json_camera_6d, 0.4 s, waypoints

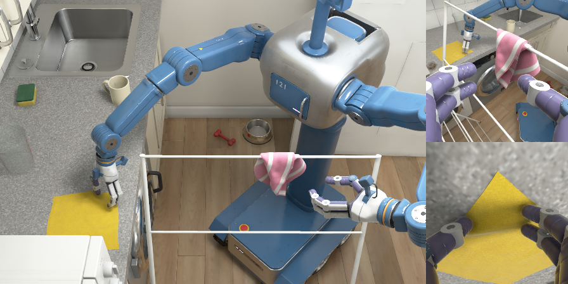R -354 180 1544, -14 82 56, 76 45 -47, 54, tips 0 -36 145, 12 35 147, -12 35 147. L 256 110 1089, -69 -23 69, 67 -54 50, 46, tips 0 32 146, 12 -31 147, -12 -31 147. Camera 1304, 0 -66 -76
{"right": {"position": [-0.354, 0.180, 1.544], "rotation": [0.639, -0.355, 0.682, 0.756, 0.452, -0.473], "gripper": 0.054, "thumb": [0.000, -0.036, 0.145], "index": [0.012, 0.035, 0.147], "middle": [-0.012, 0.035, 0.147]}, "left": {"position": [0.256, 0.110, 1.089], "rotation": [-0.256, -0.810, -0.528, 0.675, -0.540, 0.502], "gripper": 0.046, "thumb": [0.000, 0.032, 0.146], "index": [0.012, -0.031, 0.147], "middle": [-0.012, -0.031, 0.147]}}

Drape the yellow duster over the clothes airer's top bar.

{"right": {"position": [-0.353, 0.181, 1.549], "rotation": [0.641, -0.361, 0.677, 0.756, 0.448, -0.477], "gripper": 0.040, "thumb": [0.000, -0.029, 0.146], "index": [0.012, 0.027, 0.147], "middle": [-0.012, 0.026, 0.147]}, "left": {"position": [0.255, 0.110, 1.089], "rotation": [-0.257, -0.810, -0.528, 0.675, -0.541, 0.502], "gripper": 0.045, "thumb": [0.000, 0.032, 0.145], "index": [0.012, -0.031, 0.147], "middle": [-0.012, -0.031, 0.147]}}
